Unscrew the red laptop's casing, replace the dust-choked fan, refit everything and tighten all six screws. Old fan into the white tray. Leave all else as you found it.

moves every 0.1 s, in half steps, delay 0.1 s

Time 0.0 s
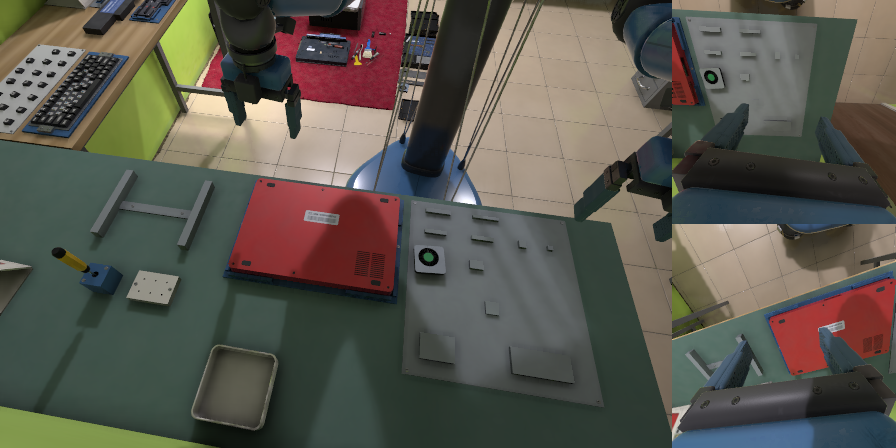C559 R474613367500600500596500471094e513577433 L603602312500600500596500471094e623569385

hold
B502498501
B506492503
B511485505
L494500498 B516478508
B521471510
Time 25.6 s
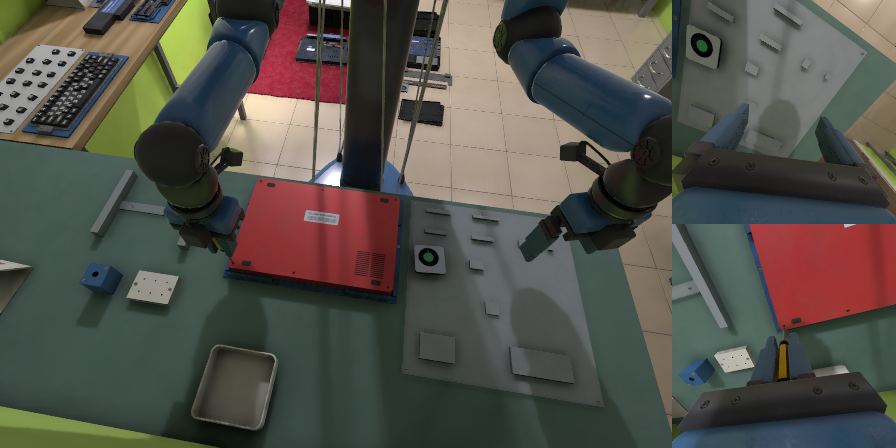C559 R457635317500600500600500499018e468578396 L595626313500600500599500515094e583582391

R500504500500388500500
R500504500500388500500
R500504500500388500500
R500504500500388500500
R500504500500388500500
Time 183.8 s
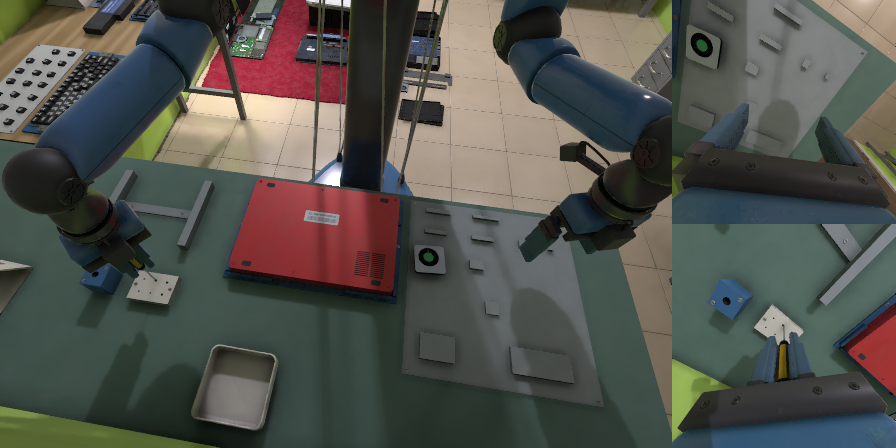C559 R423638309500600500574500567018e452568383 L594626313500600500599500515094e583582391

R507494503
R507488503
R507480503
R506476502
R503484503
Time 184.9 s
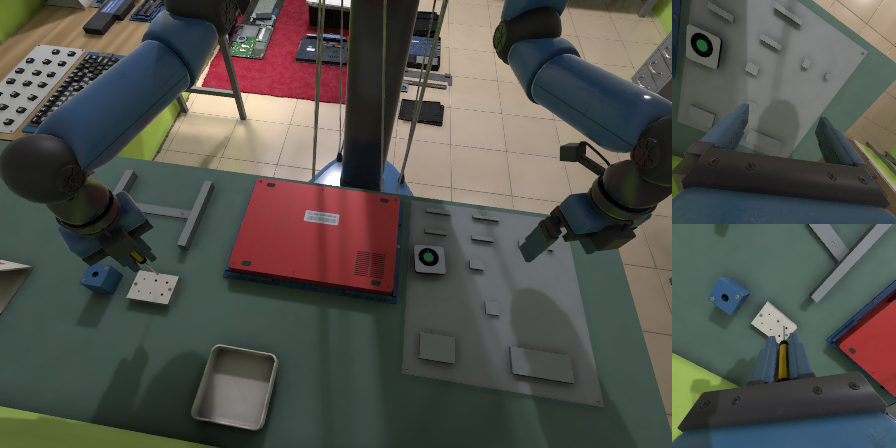C559 R425634310500600500574500567018e454570384 L594626313500600500599500515094e583582391

R543464517500550500500
R570474530500564500500
R590490538500572500500
R600498540501574498500
R602500541501574498500
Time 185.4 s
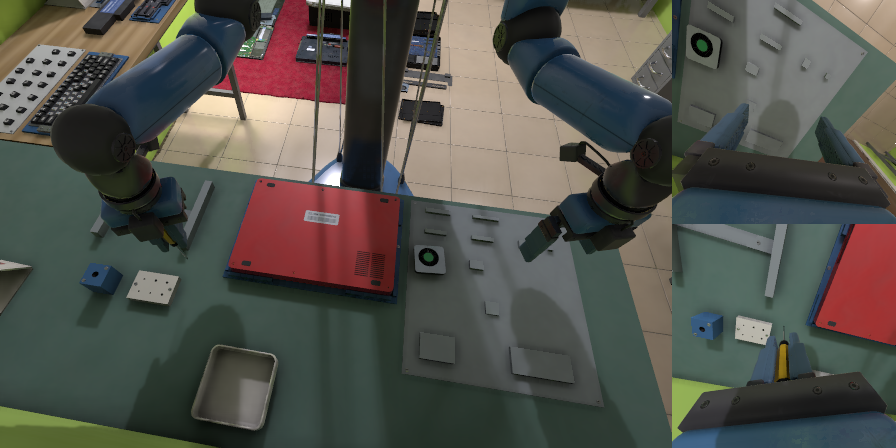C559 R444628318500600499599500514018e464577395 L595626313500600500599500515094e583582390

R602502541503576499500
R600502540501576498500
R600500540501574498500
R602500541501574498500
R602500541500576500500
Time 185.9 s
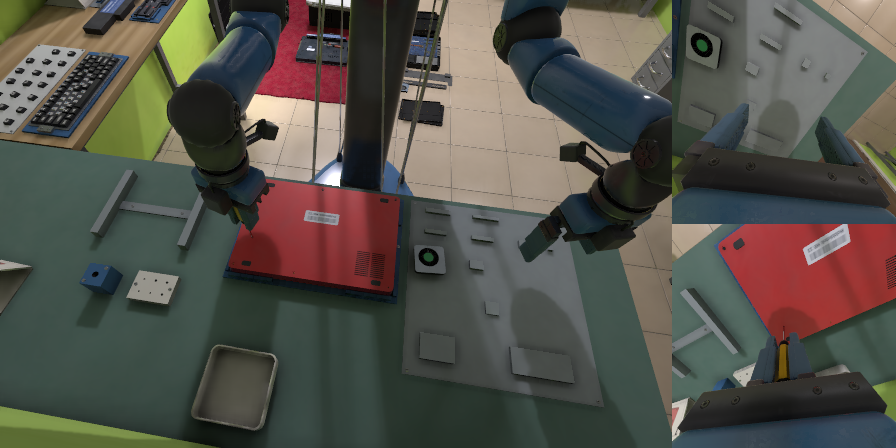C559 R472629329500600500584500446018e473583408 L594626313500600500599500515094e583582390

R601500543500576500500
R600500540501574498500
R600500540501574498500
R600500540501576498500
R600500540501576498500
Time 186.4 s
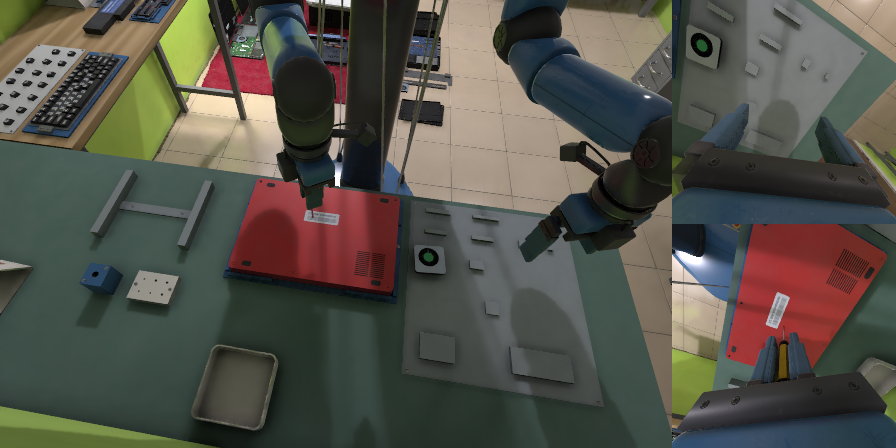C559 R500628340500600500527500404018e478584416 L594626313500600500599500515094e583582390

R602500541501574498500
R602500541500574500500
R600502540500576500500
R598506539501574498500
R586510532501562498500
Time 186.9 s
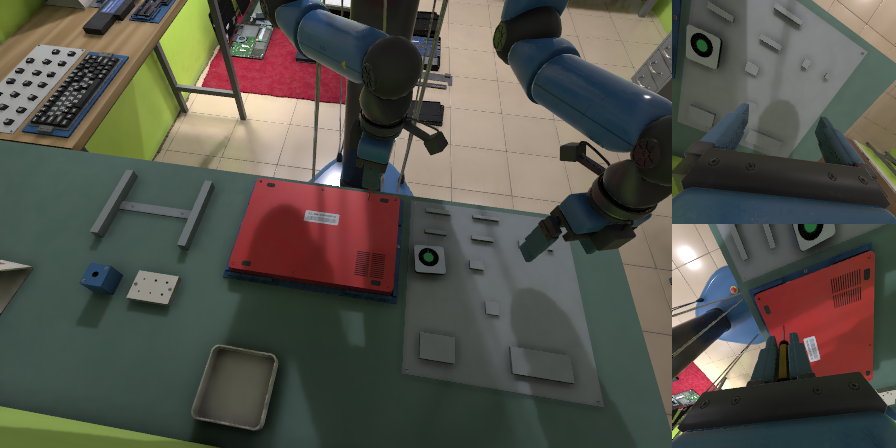C559 R527629352500600500457500410018e483584417 L595626313500600500599500515094e583582391

R566510524501548498500
R535506514501528498500
R511502504
hold
hold
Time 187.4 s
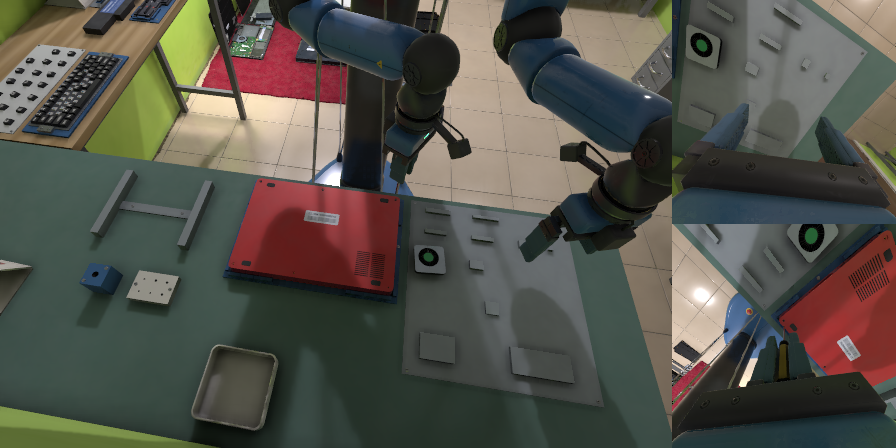C559 R536631355500600500438501422018e486584416 L594626313500600500599500515094e583582391

hold
hold
R503508499
R505516498
R505516498
R501512498
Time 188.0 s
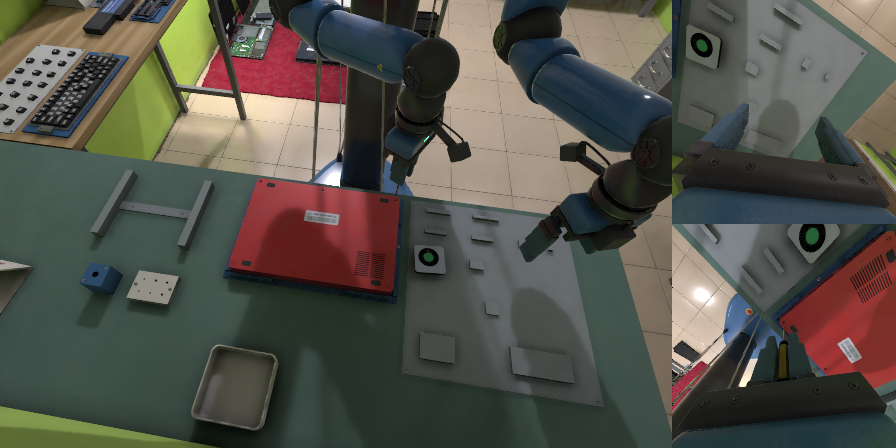C559 R536633355500600501438501422018e486583416 L595626313500600500599500515094e583582391

R500508500
R499506502
R500506500
R500506500
hold
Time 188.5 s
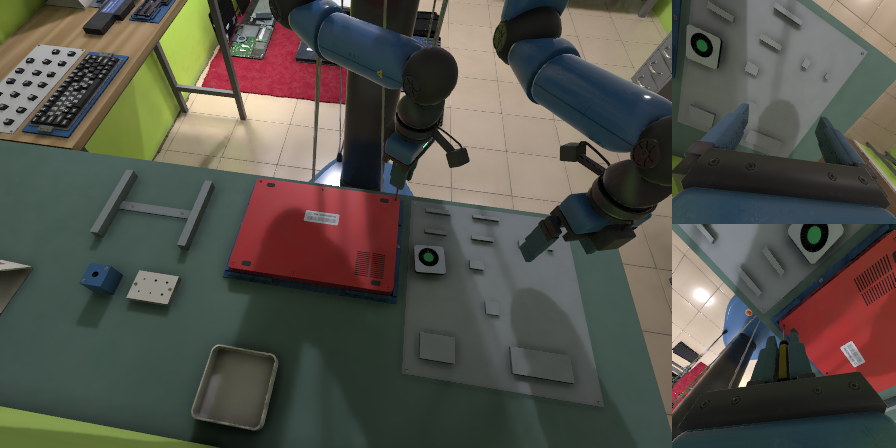C559 R537635354500600501438501422018e486583416 L594626313500600500599500515094e583582391

hold
R500504500497454501500
R500502500497408501500
R500504500500392500500
R500504500502390501500
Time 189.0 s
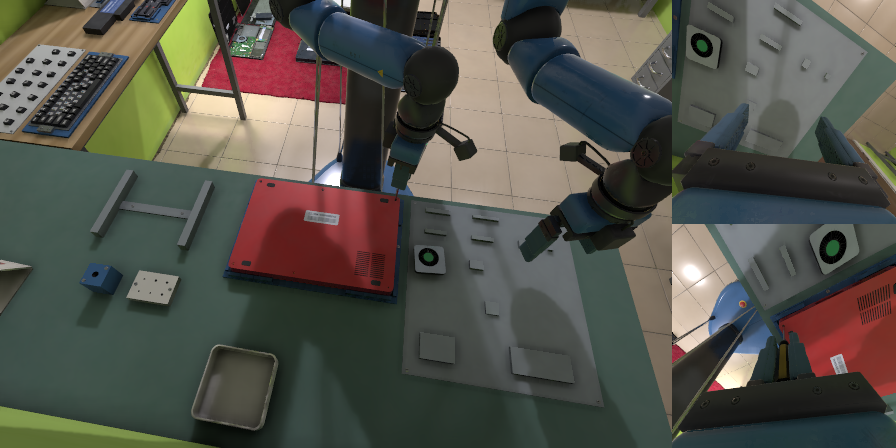C559 R537635354500600499477499403018e486583416 L594626313500600500599500515094e583582391

R500504500500390500500
R500504500500388500500
R500502500500388500500
R500502500501390503500
R500502500499390502500
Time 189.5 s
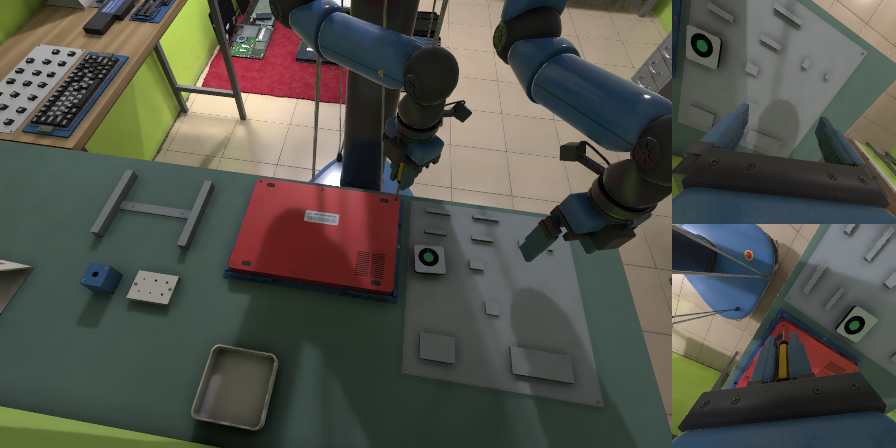C559 R537635354500600499573499432018e487583416 L594626313500600500599500515094e583582391

R500502500500390500500
R500502500500390500500
R500502500502390501500
R500502500499390502500
R500502500499392502500
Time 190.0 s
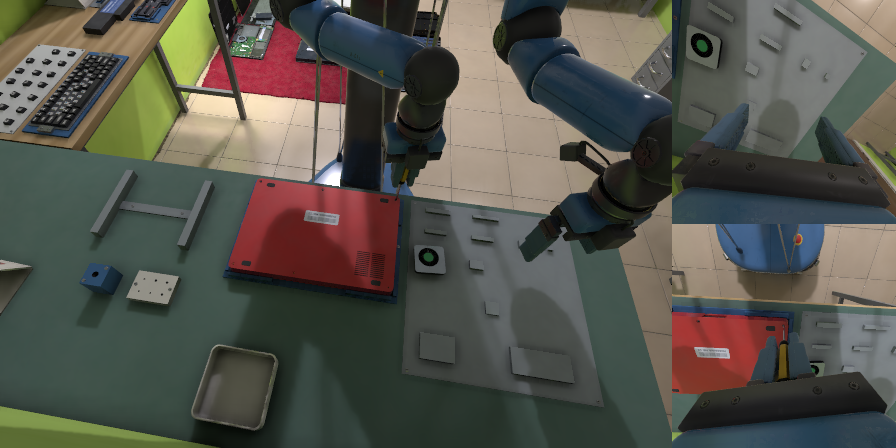C559 R537635354500600500596500529018e487583416 L594626313500600500599500515094e583582391

R500502500500392500500
R500502500500390500500
R500502500500390500500
R500502500499390502500
R500502500499390502500
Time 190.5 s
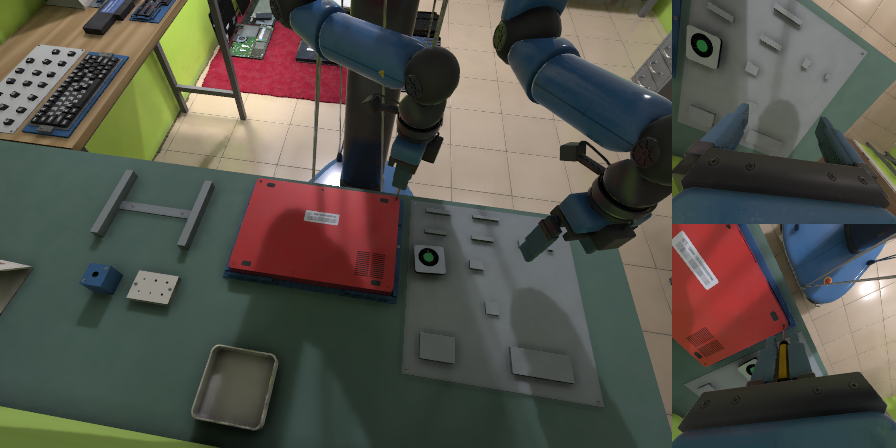C559 R537635354500600500533500594018e487583416 L594626313500600500599500515094e583582391

R499502502500390500500
R497502501500390500500
R497502501500390500500
R498502499500390500500
R500502500499390502500
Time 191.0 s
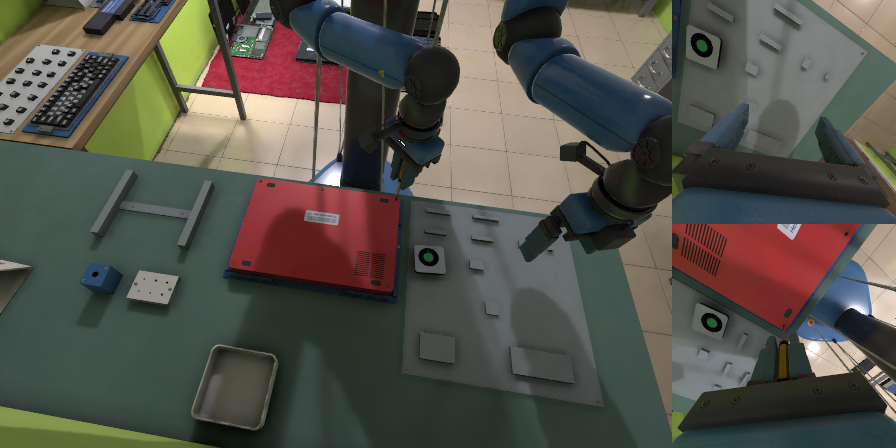C559 R537635355500600500428500569018e487583416 L595626313500600500599500515094e583582391

R500502500499390502500
R498502499500390500500
R498502499500390500500
R498502499500398500500
R498502499500436500500
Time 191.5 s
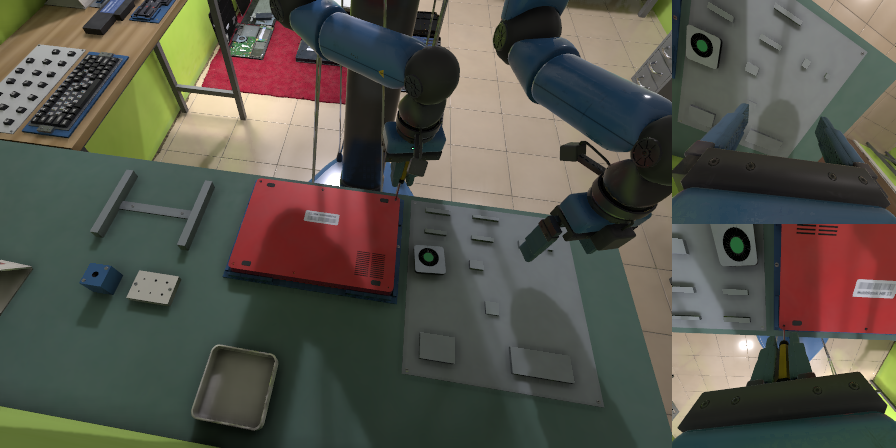C559 R537635355500600500404500473018e487583416 L595626313500600500599500515094e583582391

hold
hold
hold
R499498502
R499494502500508500500
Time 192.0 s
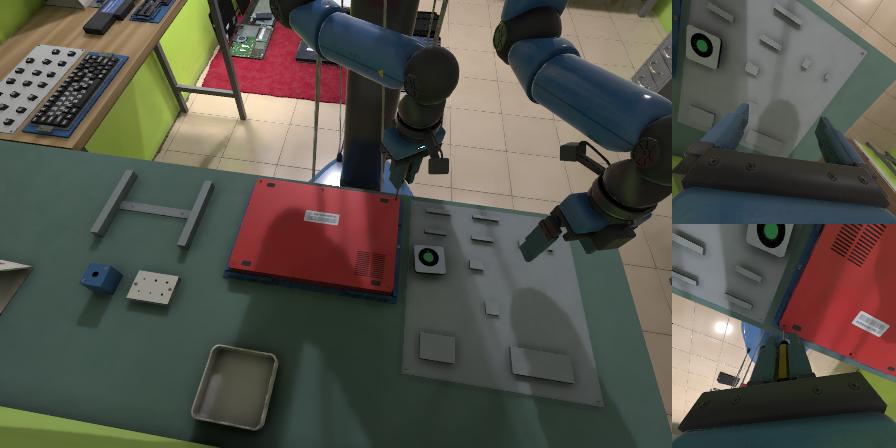C559 R537635354500600500411500455018e486583416 L595626313500600500599500515094e583582391

R500494500500546500500
R500498500500586500500
R502500501500604500500
R502498501500610500500
R502498501500610500500
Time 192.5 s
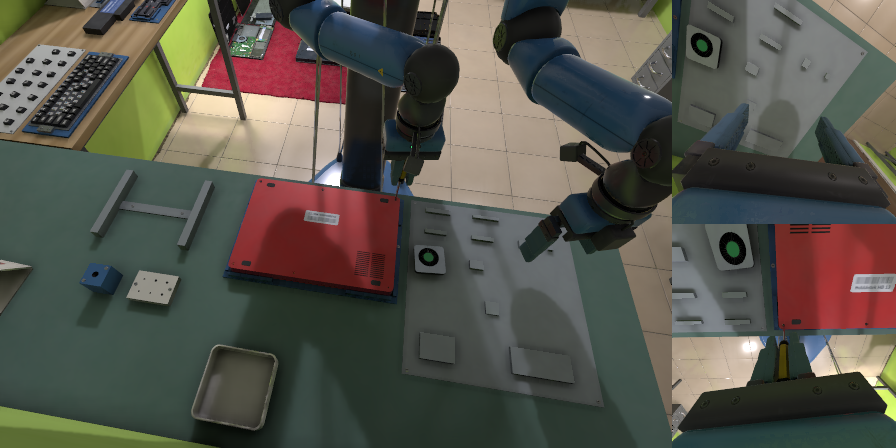C559 R537634355500600500402500519018e487583416 L594626313500600500599500515094e583582390

R500500500500608500500
R501500498499608502500
R501500498499608502500
R500498500498608499500
R500498500498610499500
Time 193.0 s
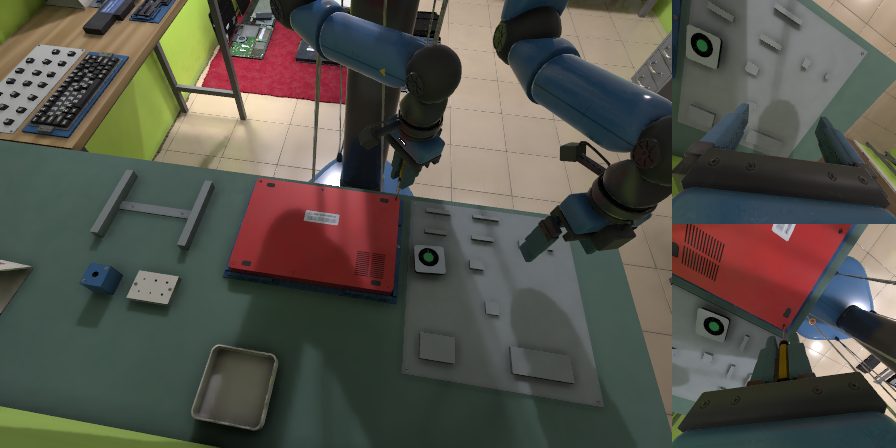C559 R537634354499600500467500594018e487583416 L594626313500600500599500515094e583582391

R500500500500610500500
R500500500500610500500
R500500500500608500500
R500498500500608500500
R498498499498610499500
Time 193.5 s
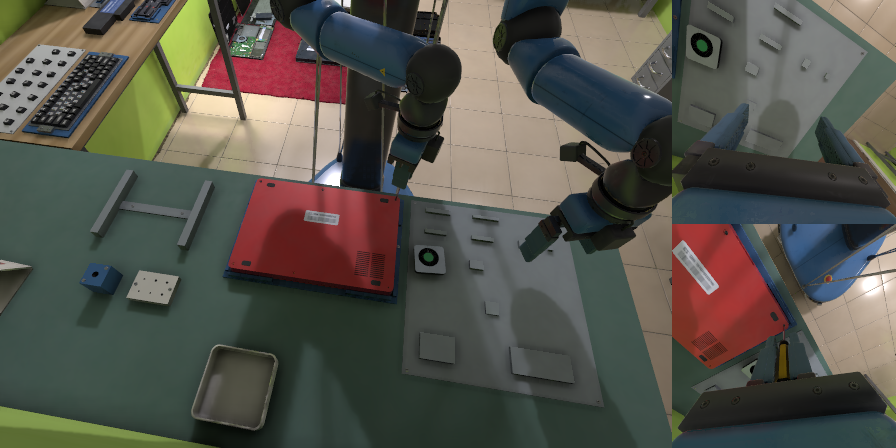C559 R537634354499600500556501583018e487583416 L594626313500600500599500515094e583582391

R498500499498610499500
R500500500501610498500
R500498500501610498500
R498498499500608500500
R498500499500608500500
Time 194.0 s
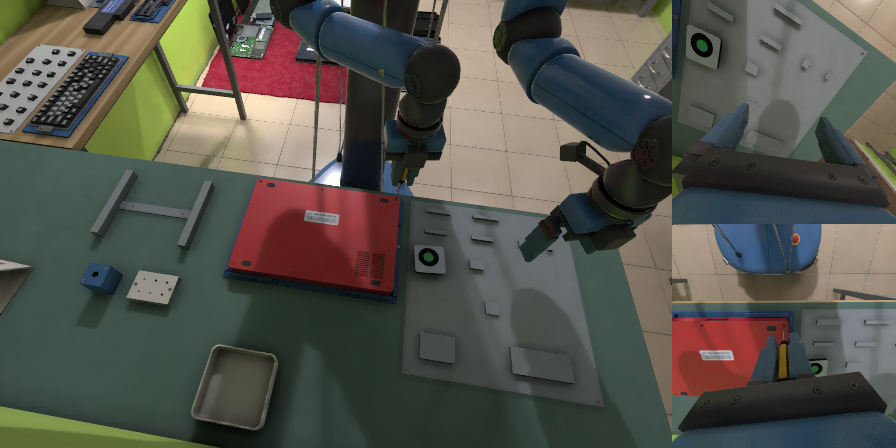C559 R537634354500600500600500492018e487583416 L594626313500600500599500515094e583582391

R499500502498610499500
R499500502498610499500
R499500502500608500500
R499500502500608500500
R500500500500610500500
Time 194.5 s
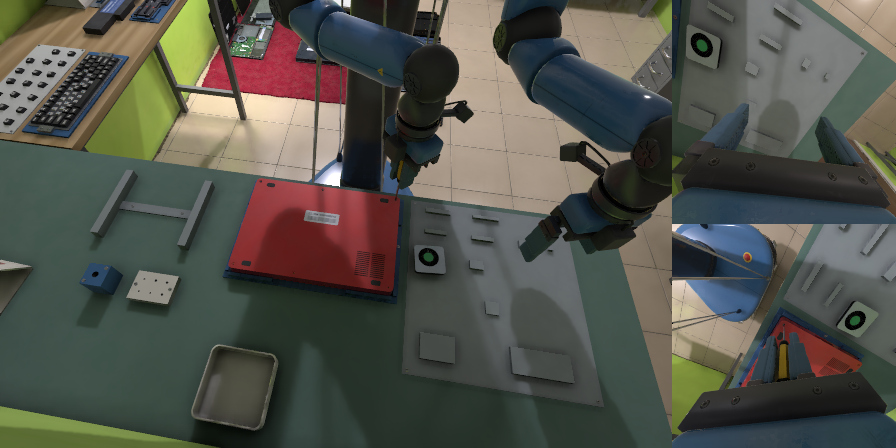C559 R537634354500600500544500410018e486583416 L594626313500600500599500515094e583582391

R502500501500610500500
R501500503500610500500
R499500502498602499500
R500504500498562499500
R500506500500514500500
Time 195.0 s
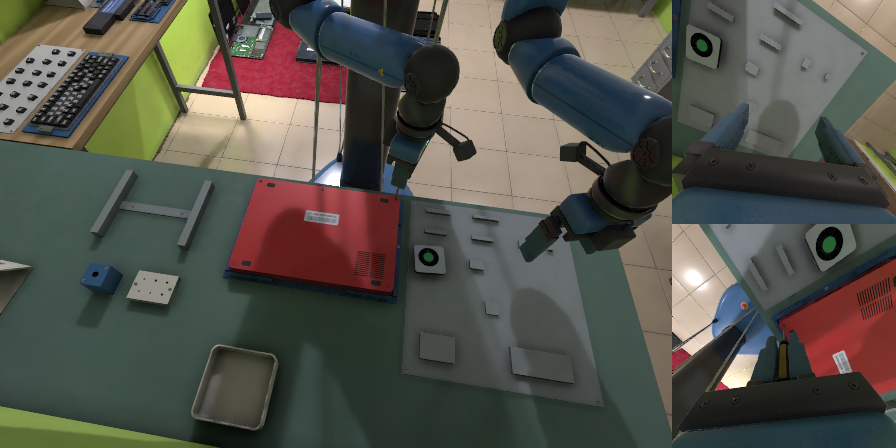C559 R537635354500600499446499416018e486584416 L595626313500600500599500515094e583582391

R500504500502456501500
R500504500500412500500
R500504500500394500500
R498504499500390500500
R498504499502388501500
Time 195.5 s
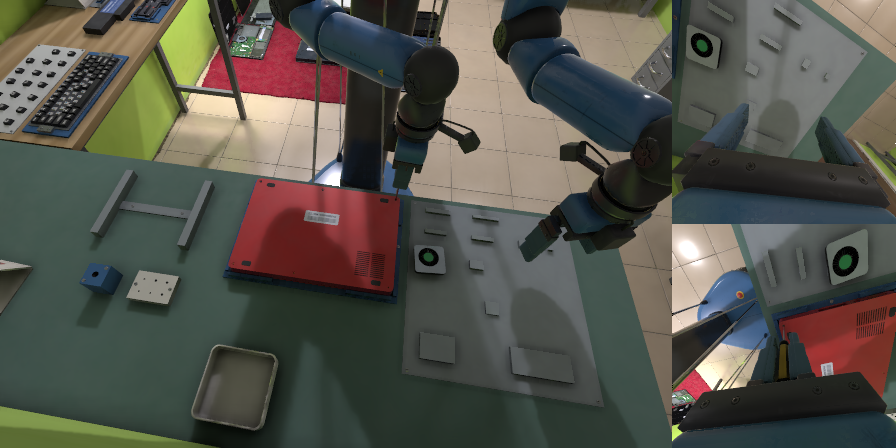C559 R537635354500600499498499400018e486583416 L594626313500600500599500515094e583582391

R498504499502388501500
R500504500499390502500
R500504500499390502500
R498504499500388500500
R498504499500388500500
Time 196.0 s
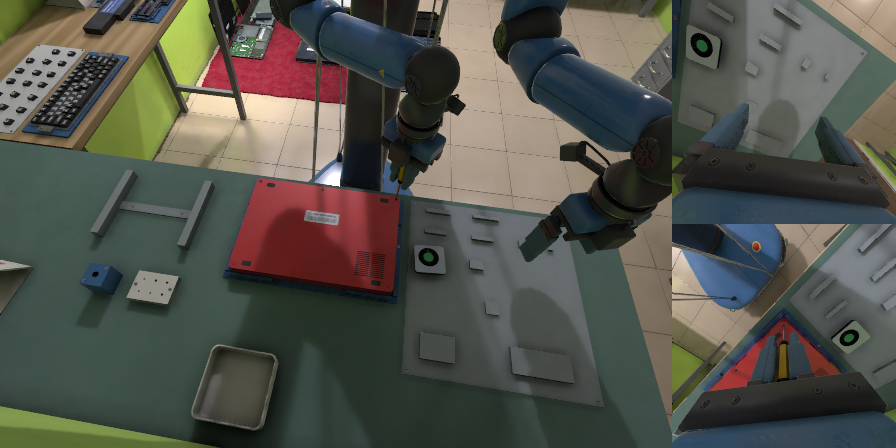C559 R537635354500600499580500439018e487583416 L595626313500600500599500515094e583582391

R500504500499388502500
R500504500499388502500
R500504500502390501500
R500504500500390500500
R500504500500388500500
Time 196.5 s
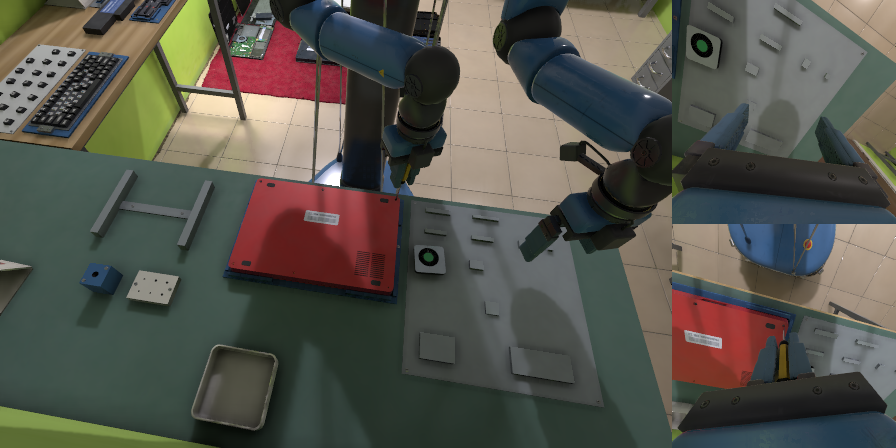C559 R537635354500600500588500548018e487583416 L594626313500600500599500515094e583582391

R500504500500388500500
R500504500500388500500
R500504500500388500500
R500504500500390500500
R500504500500388500500
